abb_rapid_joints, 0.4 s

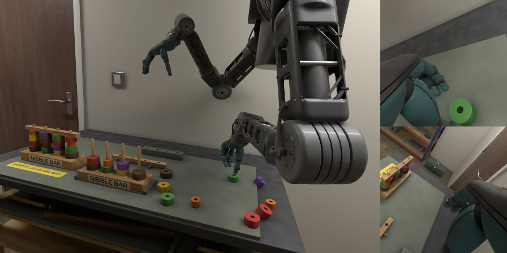R joints 33 24 -28 129 21 -112 39, 483 -148 403, 0 0 -100, 100 0 0, 96, tips 15 -12 123, 21 106 124, 4 106 125, -13 107 122. L joints -13 29 -72 120 -14 -53 18, 119 -58 67, 0 0 -100, -50 86 0, 52, tips 15 -14 124, 24 -80 125, 6 -80 125, -10 -40 66. Torso joints 730. Base. Camera 94 735 400, 24 -94 -23, -96 -26 7
T_ROB_R: MoveAbsJ [32.9,24.2,-28.0,128.5,20.7,-111.6,39.4], vmax, fine, tool0;
T_ROB_R: g_MoveTo 96.0;
T_ROB_R: Set_thumb [14.9,-12.0,123.1];
T_ROB_R: Set_index [21.1,105.6,124.2];
T_ROB_R: Set_middle [3.9,106.3,125.3];
T_ROB_R: Set_ring [-12.6,106.7,121.6];
T_ROB_L: MoveAbsJ [-12.9,28.5,-71.5,119.7,-14.2,-53.0,17.7], vmax, fine, tool0;
T_ROB_L: g_MoveTo 51.5;
T_ROB_L: Set_thumb [15.0,-13.7,124.1];
T_ROB_L: Set_index [23.8,-80.3,125.4];
T_ROB_L: Set_middle [6.4,-80.3,125.1];
T_ROB_L: Set_ring [-10.0,-40.1,65.8];
Set_torso [730.1];
Set_base [0.0,0.0,0.0];

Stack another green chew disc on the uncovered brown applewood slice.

T_ROB_L: MoveAbsJ [-13.3,28.1,-71.7,119.1,-15.0,-52.7,18.0], vmax, fine, tool0;
T_ROB_L: g_MoveTo 51.8;
T_ROB_L: Set_thumb [15.1,-13.8,124.1];
T_ROB_L: Set_index [23.8,-80.6,124.7];
T_ROB_L: Set_middle [6.4,-80.0,125.1];
T_ROB_L: Set_ring [-10.2,-40.3,65.7];
Set_base [0.2,0.0,0.0];
